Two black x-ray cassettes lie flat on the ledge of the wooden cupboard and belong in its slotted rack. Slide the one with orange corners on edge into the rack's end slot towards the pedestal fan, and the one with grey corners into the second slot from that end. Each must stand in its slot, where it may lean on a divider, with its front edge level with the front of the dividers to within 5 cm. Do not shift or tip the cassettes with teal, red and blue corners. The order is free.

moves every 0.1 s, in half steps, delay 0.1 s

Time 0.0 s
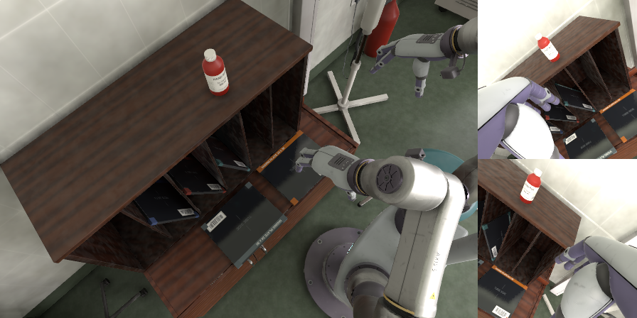C564 R588660374500600499433501575105t516488636i528615637m506616638r482616634 L537663311500600500567500426106t517512636i528385637m505384638r482384634

hold
Rt500498500i500503499m500501500
Rt500491496i501512494m500507496r500503498
Rt499482491i502519489m500517490r499512493
Rt502477484i503524480m500524482r498520487
Rt501481486i502517485m500521482r498520485
Rt501489489i501508490r498517485
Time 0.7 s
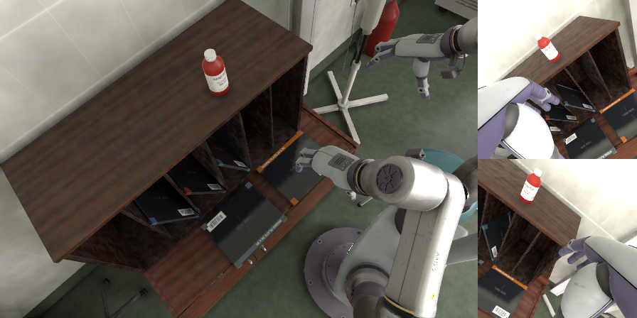C564 R588660374500600499433501575105t516470627i531634626m506633628r481628627 L537663311500600500567500426106t517512636i528385637m506384638r482384634

Rt498496494i501504495m500506494
Rr499506494
Rt500499499m500501499
Rr500501499 Lt500502500i500497499m500499500
Lt500509497i501489495m500493497r500497499
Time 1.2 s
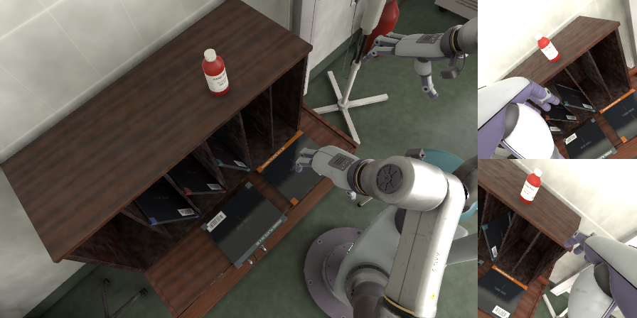C564 R588660374500600499433501575105t516460616i532644614m505646615r479646611 L537663311500600500567500426106t517512636i528385637m505384638r482384634

Lt499518491i502479487m500488492r499492495
Lt502523484i503477481m500479485r498482488
Lt501520484i502482482m500480484r497476482
Lt502511489m500488489r498483486
Lt497504495m500492492r499493492
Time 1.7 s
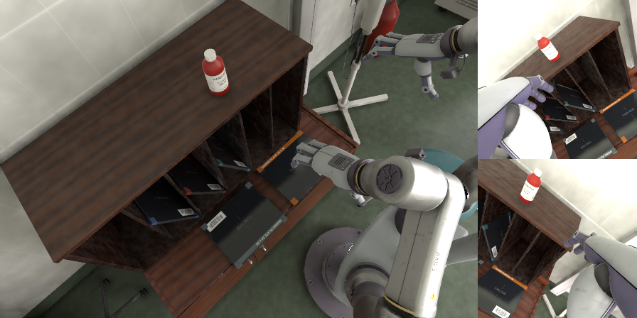C564 R588660374500600499433501575105t517459616i532645614m506646615r479646611 L537663311500600500567500426106t518537621i531359619m506363624r480366622

Lt499501498m500495495r499495494
hold
R499504502 L499504502497500500500
R496512502500496497500 L496512502496502499500
R493522502499494492500 L492522504493504499500
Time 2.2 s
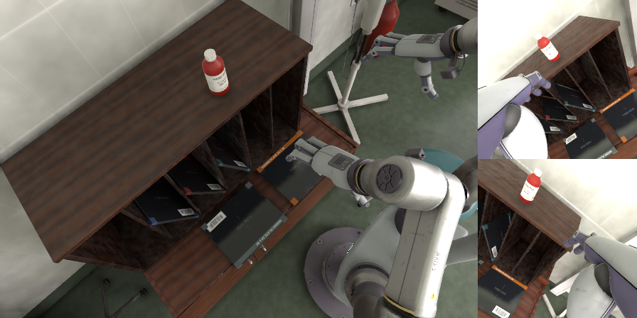C564 R588661374500600499433501575105t517459616i532645614m506646615r479646611 L537664311500600500567500426106t517540616i532355614m505355615r479355611

R489532504497492488500 L486532505488506499500
R484544508495488486500 L483544509481510498500
R481556508493484482500 L479556511477512497500
R477570510492480478500 L475570513474514495500
R473580512490478477500 L472578514473516492500
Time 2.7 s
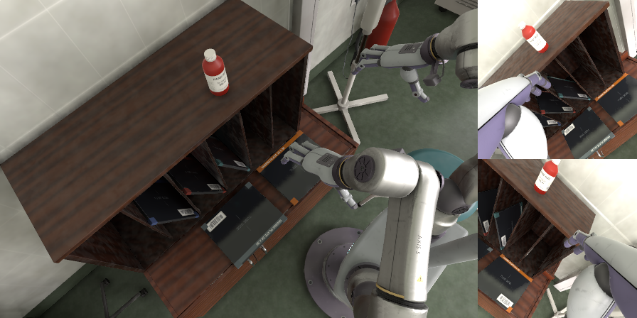C564 R585671376513599496427512567105t517459616i532645614m506646615r479646611 L533674312501599485561488422106t517540616i532355614m505354615r479354611

R469588514489476479500 L469584514473516489500
R469592514485476481500 L466588514471516488500
R471594515483476482500 L465590516474518485500
R471598515482476484500 L465594516476518482500
R469600514480476487500 L463596515480518480500
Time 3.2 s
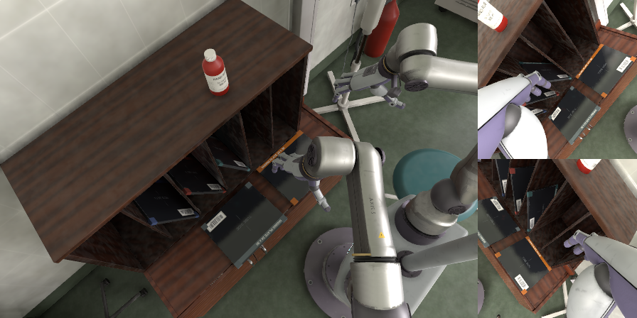C564 R578694379533594489418535546105t517459616i532645614m505646615r479646611 L525696315507591459546461420106t517540616i532355614m505354615r479354611

R471598515479478491500 L463596515482516478500
R471600515478480493500 L463596512484516478500
R469602517478480496500 L462600513488516476500
R471602515478482498500 L460602512492514474500
R472602516478484503500 L460602512495512474500
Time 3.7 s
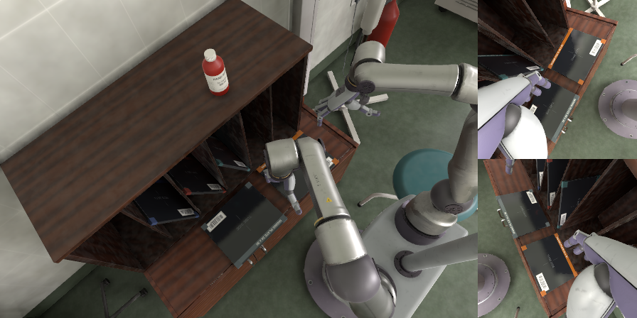C564 R570722382545587479415549520105t517459616i532645614m505646615r479646611 L515723318518580443521440423106t517540616i532355614m505354615r479354611

R472600516478486506500 L460598512500512474500
R472602516479488507500 L460600512505510474500
R473600515481490508500 L461600511508508476500
R473602515481490511500 L461600511510508477500
R473600515483492515500 L463598509513508480500
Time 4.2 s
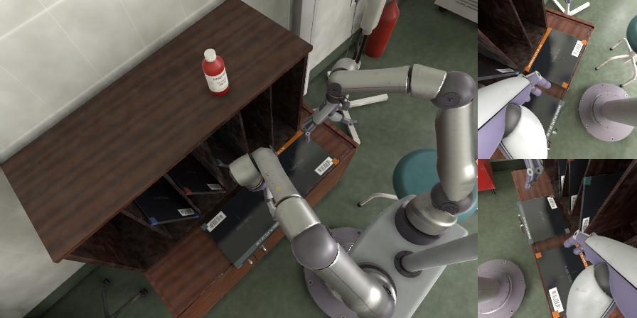C564 R562749386545583467412547498105t517459616i532645614m506646615r479646611 L505750321531574440497438422106t517540616i532355614m505354615r479354611

R473602515485494516500 L460600509516506482500
R473600515488496516500 L461598508519504485500
R473600515489498517500 L461598508521502486500
R475600513493500519500 L464598507521502489500
R476600514495500519500 L463598509523502493500
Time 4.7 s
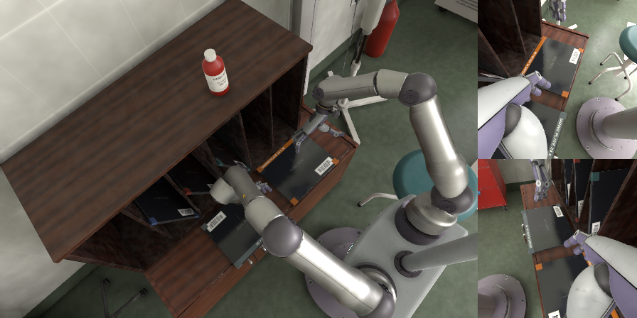C564 R554777390535584458406533487105t517459616i532645614m505646615r479646611 L495777324541576450482452414106t517540616i532355614m506354615r479354611

R476600514497500518500 L462598506525500494500
R475600513498502519500 L462598506525500497500
R475602513501502518500 L464598507526500500500
R476600512504504518500 L465596509526498502500
R474600510505504516500 L464598507525498504500
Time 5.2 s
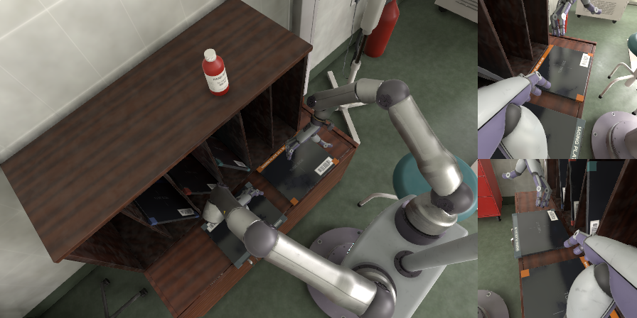C564 R547804393520587455402516487105t517459616i532645614m505646615r479646611 L485804327545583467479474406106t517540616i532355614m505354615r479354611

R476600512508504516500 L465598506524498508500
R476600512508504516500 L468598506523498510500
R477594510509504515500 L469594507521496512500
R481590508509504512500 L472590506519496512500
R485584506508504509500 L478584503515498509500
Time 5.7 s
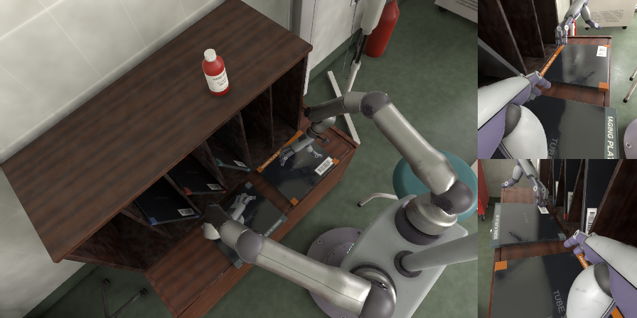C564 R539832397506592460400502491105t517459616i532645614m506646615r479646611 L476831330540591487482494402106t517540616i532355614m505354615r479354611

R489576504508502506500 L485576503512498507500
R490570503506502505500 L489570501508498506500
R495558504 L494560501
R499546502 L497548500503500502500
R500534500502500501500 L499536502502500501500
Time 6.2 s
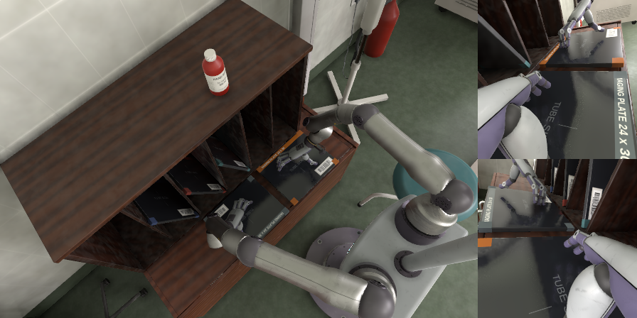C564 R536852398500594465400498493105t517459616i532645614m505646615r479646611 L471852332535594497483503401106t517540616i532355614m506354615r479354611

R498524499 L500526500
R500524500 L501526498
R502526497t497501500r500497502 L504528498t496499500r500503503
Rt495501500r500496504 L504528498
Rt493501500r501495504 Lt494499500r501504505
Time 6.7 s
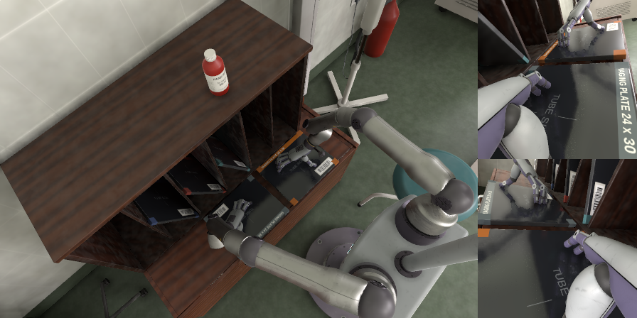C564 R536856399499594467400496492105t522458615i532645614m506646615r479649608 L470855332533594497483503402106t521542615i532355614m505354615r479351608

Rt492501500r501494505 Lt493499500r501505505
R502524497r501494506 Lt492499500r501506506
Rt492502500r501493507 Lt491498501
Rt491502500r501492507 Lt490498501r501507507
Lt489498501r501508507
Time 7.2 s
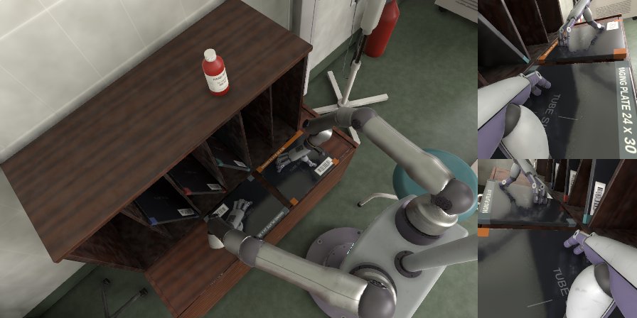C564 R536856399499595468400497493105t520458615i532645614m506646614r479649608 L470855332532595498483503402106t521542615i532355614m506354615r479351608

R502526497t491502500r501491508
R505528494t491502500m500499500r501490508 L509528492t488498501r501509507
R507530491t490502500r501489508 L512528484t487498501r501510508
R517530481t490502501m500499501r501489509 L518528471
R529532469m500499501r501488509 L524528456t488498500r501512509
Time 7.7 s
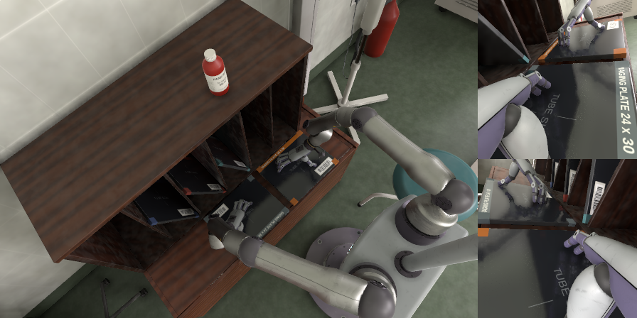C564 R536856398499595468400497494105t517459615i532645614m505646614r479649608 L471855331532595497484503401106t518541615i532355614m506354615r479351608

R540534455r501486510 L530530445
R547534445 L534530440r501514510
R550534442t497502501r502484511 L535530439t495498501r502515510
R551534441r502483511 L538532438t498499501r502516511
R549534440t500501501m500498502r502482512 L536532440t499499501r502517511
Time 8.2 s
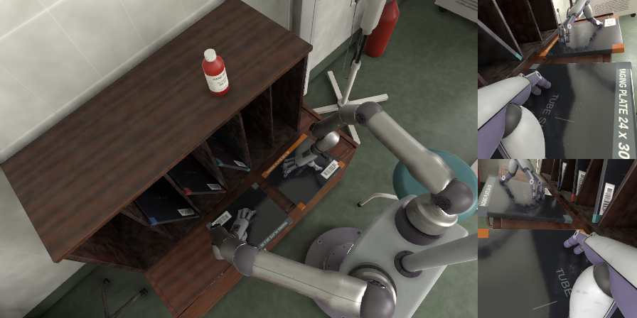C564 R544856390500595469400498493105t511459615i532645614m505647614r479650608 L475855319531595496483501401106t510540615i532355614m506353614r479350608

R549534440t502501501r502481512 L538532438502502491500t500499501r502518511
R548534441t504501502r502480512 L538532441t501499501r502519512
R546534444t504501502r502480513 L536532444t502499501m500502501r502520512
R540534452t504501502m500497502r502479513 L532532452r502521513
R531534463t503501502r502479513 L525532464t502499501r502521513
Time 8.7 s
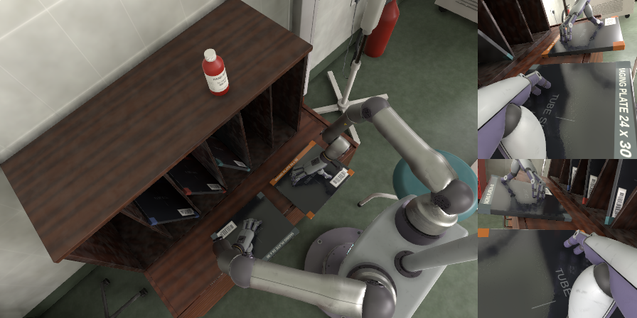C564 R553856380500595469400498493105t515459615i532645614m506646615r479649608 L481855307531595496482502402106t514541615i532355614m505354614r479351608

R522534472r502478513 L521532476r502522513
Lt501499501
Rt501502502m500498501r502478513 Lt501499502r502523514
Rr502477514 Lt501499502m500501501r502524514
Rt500502502i500499501m500497502r502481513 Li500501501m500502502r502520513
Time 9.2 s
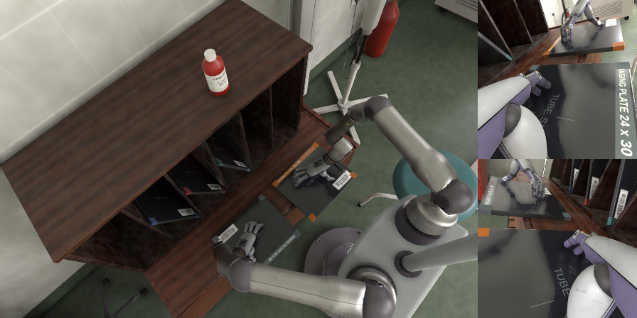C564 R555856378499595469400497493105t517459615i532645614m506645615r479648609 L482855305531595498482504402106t516541615i532355614m505355615r479351608

R512528481491500498500t499506505i499493507m500493507r501487511 L514526488t500494505i499507507m500506507r502514512
R512520481t499509509i499488511m500488511r502485514 L514518488t500491509i499512511m500512511r502516514
R513502483491502498500t500510510i499488511m500487511r502485513 L514500488496496492500t500490510i499512511m500513512r502515513
R515482484490506497500i499488510m500484512r502483513 L513480490496494489500t500490509i499512510m500516512r502517513
R516466489485512496500t501509507i499488509m500484511r502482513 L510462490494488485500t501490507i499512509m500516511r502516512
R515450497480516497500t500511506i499487508m500486509r502484511 L503446492495480484500t501489507i499513509m500515509r502514510
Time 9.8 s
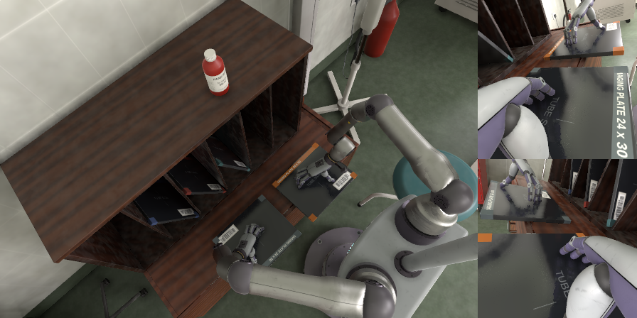C564 R557853376498594466400496495105t516465623i530631627m506635626r480639619 L484852303534594499484504401106t516535623i530370627m505365627r480362619

R517446501477522497500t500510506i499487507m500487508r501487508 L501444493496476479500t500491506i499513508m500514508r501513508
R522454502475526496500t500508505i499488505m500487506r501487507 L500452490496472476500t500493504i499514504m500513504r501513507
R524468501474526498500t500505503i499489503m500488503r501488504 L501462488496470476500t500495502i499514502m500512502r501512505
R523476500474526498500t500503502i499491501m500488501r501489502 L501470488497470478500t500496502i499510501m500511501r501511502
R522480502474528498500t500504502i499489500m500488500r501489500 L500476490497470478500t500494503i499511500m500512500r501511500
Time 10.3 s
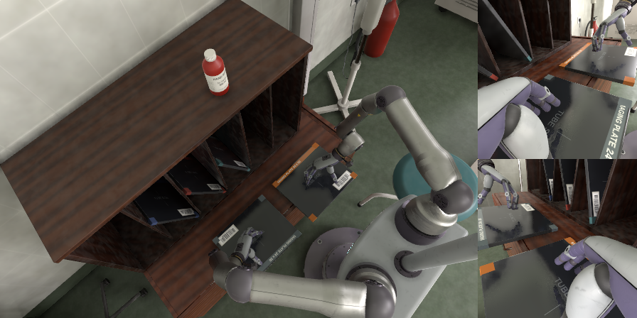C564 R562841375491585449401499516105t516479631i528611638m506613638r482615633 L485839301550586505508501400106t517521631i528392638m505388637r482384633

R522480502474528498500t500509504i499489500m500489500r501488500 L501478488497470478500t500492504i499511500m500512500r501512500
R524480501474528498500t500513505i499489500m500489500r501488500 L504476488497470478500t500489504i499510500m500512500r501512500
R523480500474528498500t500511503i499489500m500488500r501488500 L503478487496470476500t500489503i500504500m500511500r501512500
R523482500476528499500t500509502i500497500m500495500r500495500 L504484485496470476500t500491502i500504500m500505500r501510500
R522482497476526499500t500508500i500496500m500495500r500495500 L508490483497470478500t500492501i500504500m500504500r500505500
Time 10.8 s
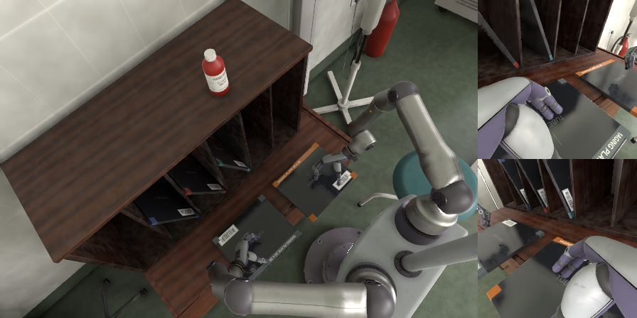C564 R567835375477571434409509540085t516492637i526593638m505594638r484596634 L486832298565574518535493407085t517508636i526406638m506407638r484403634

R524486496476526499500t500511500r500496500 L513496480497470478500t500489500r500503500
R523490490474528498500t500510500 L514500475496472479500t500490500
R524496486474528498500t500510500 L517504475496470479500t500491500
R525500481474528498500t500501500i500498500 L518506476497470478500t500500499i500501500
R524504478476528499500t501513500i499491499m500495499 L518506476497470478500t501487500i499509499m500504499
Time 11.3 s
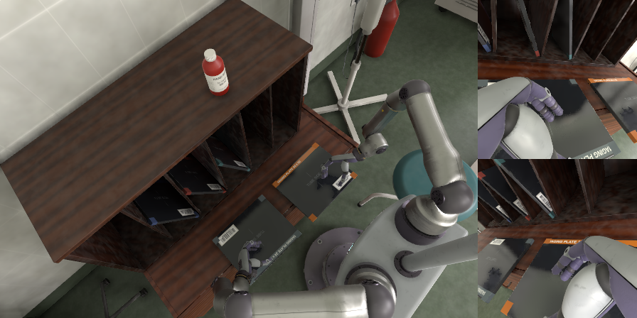C564 R573831373460555427422522559066t516507637i526590638m506590638r485591634 L490831293571561536557480420067t517493637i526410638m505410638r485409634

R524506478476526499500t500501500i500501500m500500499 L517506475497470478500t500498500i500500499m500499500
R524508478476526499500t500503500i500503500m500501500 L518506473496470476500t500498500i500499500m500499500
R523508477474528498500 L520506475496472476500t499500499i500496500
R524506476473528499500 L520504477497472478500i500498500
R524506476474526500500 L520506477498472476500t500499500i500499500
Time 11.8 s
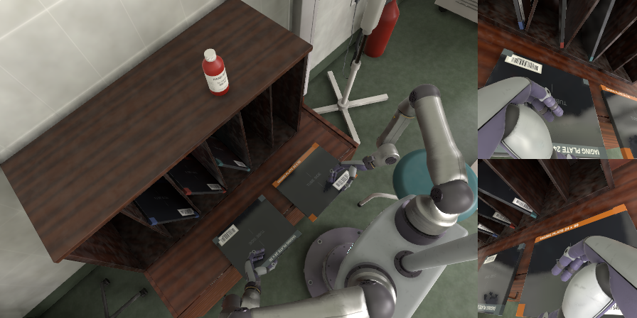C564 R579832367441539429440539570060t517512637i526589638m506589638r485591634 L495832288570547554571463440061t517488637i526412638m505411638r485409634

R523506477474526500500 L518506476498472476500
R523506477473526499500 L518506476500474474500
R521506476473526499500 L520506477501474473500
R520506477474526500500 L520506477501476473500
R521506476473526499500 L518506476499474472500
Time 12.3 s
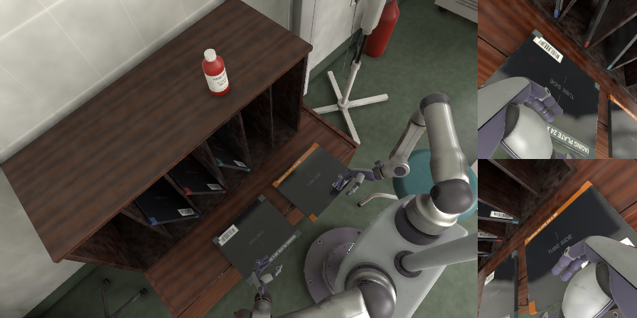C564 R584833362424522438458557571060t517513637i526589638m506589638r485591634 L499833282563531571573446459060t517487637i526411638m505410638r485409634

R521504476473526499500 L518506476499474472500
R520504477474526500500 L520508477501476473500
R520506477474524500500 L521508483501476473500
R517508478472524501500 L518510486501474473500
R512510479472526501500 L517512491500474474500
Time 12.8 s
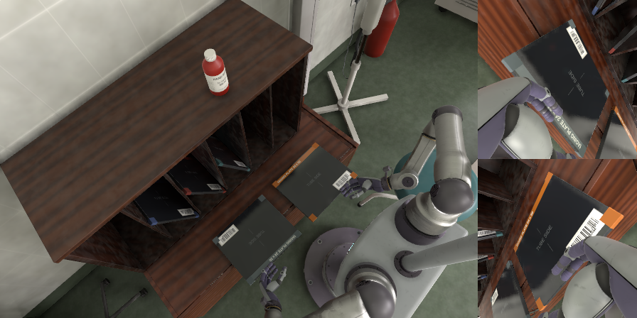C564 R589834356411508455475574563060t517513637i526589638m505589638r485591634 L504834277550516585564427476060t517487637i526411638m505410638r485409634

R505514481474526500500 L517518498500476474500
R499518484474526500500 L515522504501476473500
R494520485473526499500 L512522507501474473500
R490522487473524499500 L513522510501474473500
R487524487473524499500 L513524510499474472500
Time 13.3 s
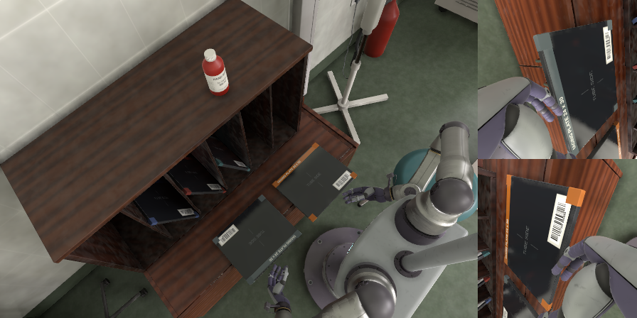C564 R590838352403499478489588546060t517513637i526589638m506589638r485591634 L507838277531505595548413489060t517487637i526411638m505410638r485409634

R489526489473526499500 L511524511499474472500
R489524489473526499500 L513522510501476473500
R487524487473526499500 L514522511501476473500
R487522487474526500500 L514522511500474474500
R486522489474526500500 L514522511500474474500
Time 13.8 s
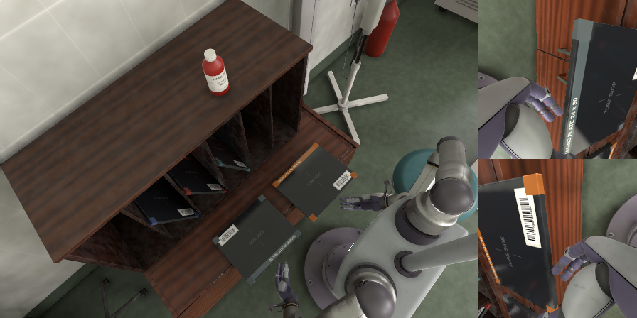C564 R587844350400496502497597523060t517513637i526589638m506589638r485591634 L510845280508499600524403497060t517487637i526411638m505410638r485409634

R485524491476524499500 L511524511500476474500
R486528492478520498500 L507526513500480477500
R488528499483516499500 L503526512501484483500
R489528501488512499500 L500526510500488487500
R490522503493506499500 L498524509
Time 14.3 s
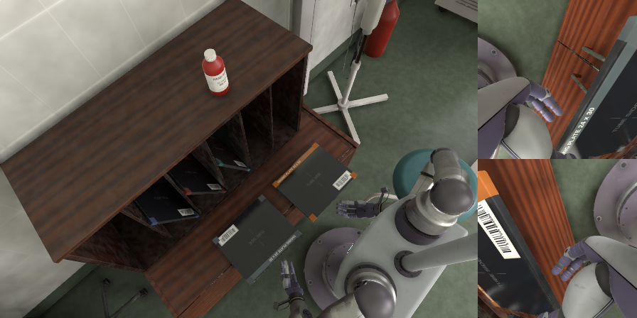C564 R583851349403499524500600503060t517513637i526589638m506589638r485591634 L511851283487499599503400499060t517487637i526411638m506410638r485409634

R495516504 L497518508
R498510503 L498510503
hold
hold
R493500502i500499500m500499500r500499500 L497500508500498500500t500499500i500501500m500501500r500501500
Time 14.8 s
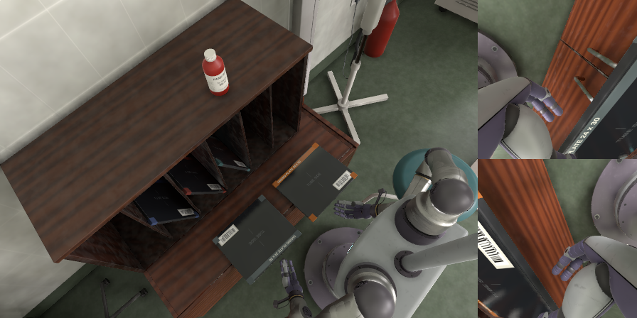C564 R582855349404500526500600500060t517513637i526589638m505589638r485591634 L511855285484500599500400500060t517487637i526411638m505410638r485409634

R484502508500502500500t500504500i500495500m500495500r500495500 L494500518t500495500i500505500m500505500r500505500
R472504514500504500500m500495500 L490498530500498500500
R459504517500504500500t500504500i500495500m500495500r500495500 L487498540500496500500t500495500i500505500m500505500r500505500
R453504519500504500500t500504500i499494500m500495500r500495500 L485498546500494500500t500496500i500505500m500505500r500505500
R450504522500506500500t500505500m500495500r500495500 L482498549500494500500t500496500i500505500m500505500r500505500
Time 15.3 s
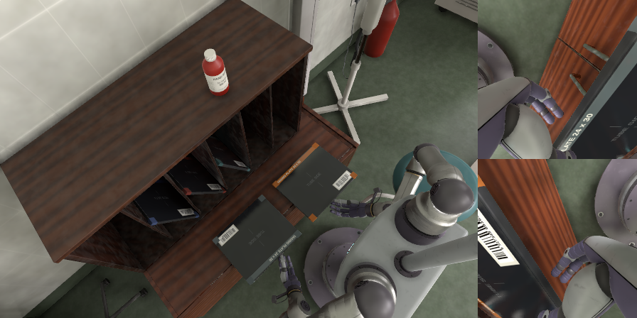C564 R576856352404500528500600500051t517516637i525584638m506584638r485586634 L509855291482500598500400500051t517483637i526415638m506416638r485414634

R452504523498506499500i499494500m500495500r500495500 L482500552500494500500t500496500i500505500m500505500r500505500
R453504522498506499500t500505500i499494500m500495500r500495500 L482500552500494500500t500496500i500505500m500504500r500505500
R451504520t500505500i499494500m500495500r500495500 L482498549500494500500t500496500i500505500m500504500r500505500
R455504519500504500500t500506500i499494500m500495500r500495500 L484498543t500496500i500504500m500504500r500505500
R468502516500504500500t500506500i499494500m500495500r500495500 L489500534500496500500t500496500i500504500m500504500r500505500
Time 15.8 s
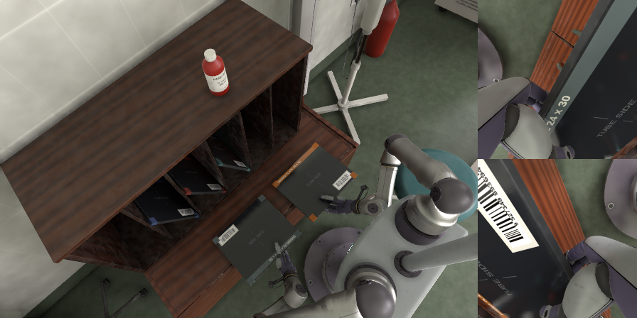C564 R563857358405500532500600500036t517523637i525575638m506576638r486578634 L503855304477500597500400500037t517477637i525424638m506423638r486422634

R480500510t500507500i499494500m500495500r500495500 L493500522t500495500i500504500m500504500r500505500
R491500505t500507500i499494500m500495500r500495500 Lt500495500i500504500m500504500r500505500
Rt499507499i499494500m500495500r500495500 Lt499495500i500504500m500504500r500505500
R500502500t499507500i499494500m500495500r500495500 L499500502t499495500i500505500m500504500r500505500
Rt500506500i499494500m500495500r500495500 Lt500495500i500505500m500504500r500501500
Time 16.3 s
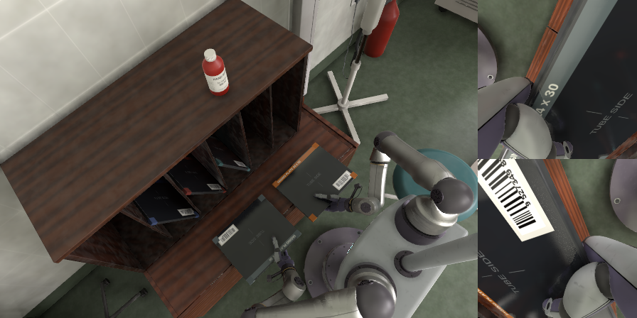C564 R557857361406500534500600500017t517533637i524565638m505568638r487570634 L502855310475500597500400500024t517470637i524430638m506429638r487430634

Rt500500499i500499500m500495500r500495500 Lt500495500i500499500m500499500r500499500
Rt500500499m500495500r500495500 L500498500t500495500i500499500m500499500
Rt500503499i500497499m500499500r500495500 Lt500495500
Rt501517496i499489497m500498498r501493500 Lt500495500
Rt503529490i499483493m500494496r500496499 Lt500495500
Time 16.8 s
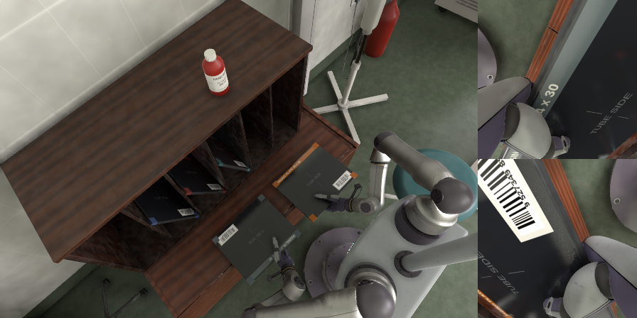C564 R557857361406500534500600500013t516533637i523563639m505563638r487562634 L502855310475499597500400500016t517462637i524430638m505430638r486430634

Rt504537484i498478490m500490495r501493497 Lt500495500
Rr501492497 Lt500495498i500505499m500502499r500502499
Rm500492496r501493497 Lt502483493i499512496m500506497r500504499
R500498500 L500498500t503472487i499518493m500510496r500505498
R500492500498500503500 L500492500502500497500t504469485i498520492m500510496r500505498
R499482502495500506500 L500482500506500492500
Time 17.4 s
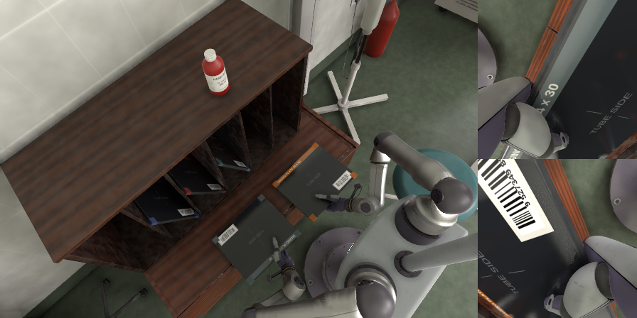C564 R557857361406500534500600500009t517536637i523561638m506562637r487562635 L501854310475499597500400500010t517457636i524432638m505431637r487431634

R498468506489502511500 L502466501510500487500m500510496
R495454509484502518500 L502454504513500483500
R496440512480500523500 L504440508520502477500
R495434516478500526500 L504432511524502476500
R495434519475500526500 L507434513525502474500
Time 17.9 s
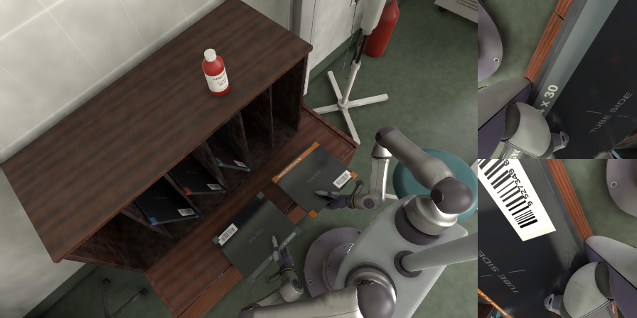C564 R557847362407493535488599489009t517537637i523562639m505562637r487562635 L502844311475492597487402489009t517457636i524432638m506431637r487430633

R496436522476500527500 L509436517525502471500
R496438525476500527500t504534485r501491496 L510438520524504473500
R498440526475500529500 L510440523525504474500
R499444527476500527500 L513442525525506474500
R501448528478500528500 L515444529526506472500
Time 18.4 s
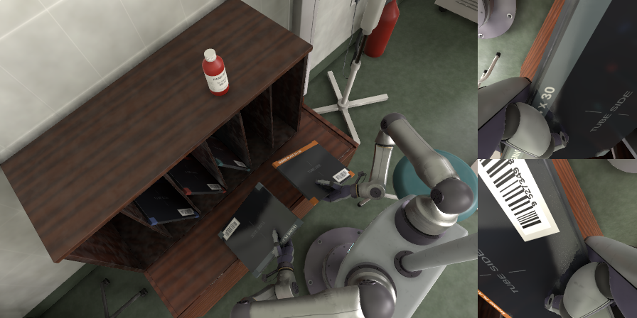C564 R556830369411478540464587467009t517537637i523561639m505563638r487563635 L504827315473478594462413469009t517457636i524432638m505431637r487430634

R501450531478500528500 L517448531526506472500
R504452531478500528500 L517452533525506474500
R506452532478500531500 L519454535525508474500
R508454532478500531500 L521454539525508474500
R508450532480500530500 L522450540525508474500
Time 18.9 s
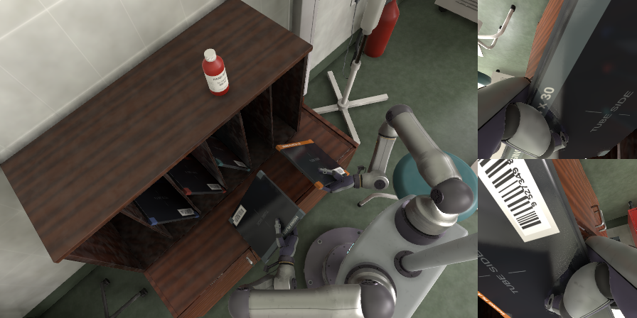C564 R557816377419465547443567452009t516537637i523561638m505563638r487563635 L509813323470465589440434454009t517457636i524432638m505431637r487430634

R510446533480500530500 L521446542525508474500
R513442533480500533500 L523442543527510475500
R514440534483500532500 L524440544526510477500
R514438534483500532500 L524438544526510477500
R514438531486500532500 L523438543526510477500t499471486m500507497r500501500
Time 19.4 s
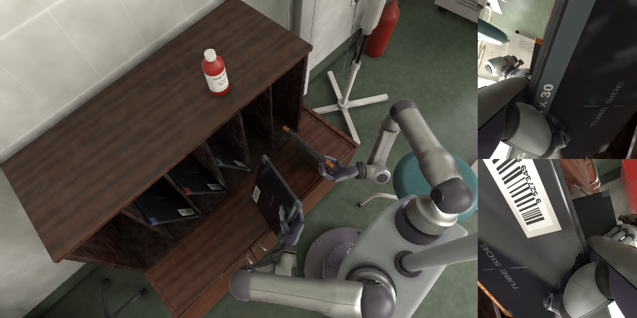C564 R561801387431454556428538442009t519536637i523562639m506561637r487559634 L515798334467454583423463448009t520457636i524431638m505433637r487434632

R514442528488500529500t498534485i498476489m500494497r500498499 L521444539523508480500
R510450526492502527500t495533486m500496498 L517452533521506483500t495471486i498522492m500505498r500501500
R508462519497502520500 L512464524517506488500
R504474511502500514500t494533485 L508474516512504494500
R502486504503500510500 Lt495471486
